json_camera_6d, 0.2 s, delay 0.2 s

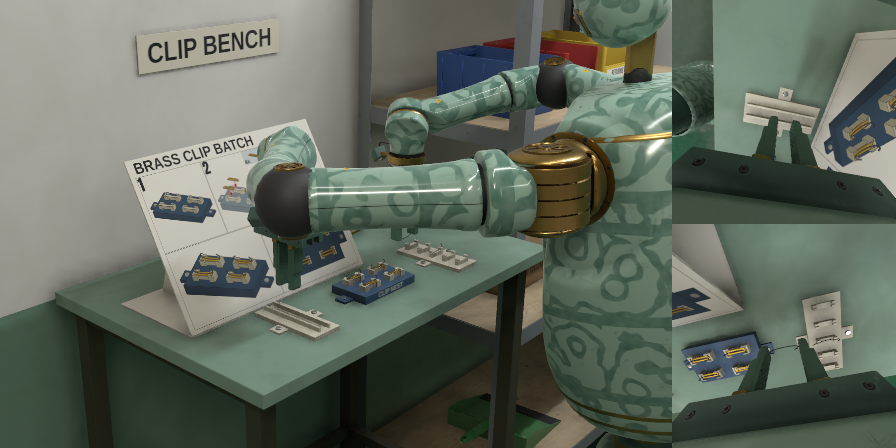R 130 13 1734, 0 94 34, 67 -25 70, 39. L -77 90 1481, -1 94 34, -74 -23 63, 18. Base. Camera 661, 0 -94 -33
{"right": {"position": [0.130, 0.013, 1.734], "rotation": [-0.743, -0.227, 0.629, 0.669, -0.251, 0.699], "gripper": 0.039}, "left": {"position": [-0.077, 0.090, 1.481], "rotation": [-0.673, 0.244, -0.698, -0.739, -0.234, 0.631], "gripper": 0.018}, "base": [0.000, 0.000, 0.000]}

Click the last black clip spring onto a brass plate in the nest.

{"right": {"position": [0.109, 0.042, 1.662], "rotation": [-0.744, -0.225, 0.630, 0.669, -0.248, 0.701], "gripper": 0.030}, "left": {"position": [-0.077, 0.089, 1.481], "rotation": [-0.673, 0.244, -0.698, -0.739, -0.235, 0.631], "gripper": 0.018}, "base": [0.000, 0.000, 0.000]}
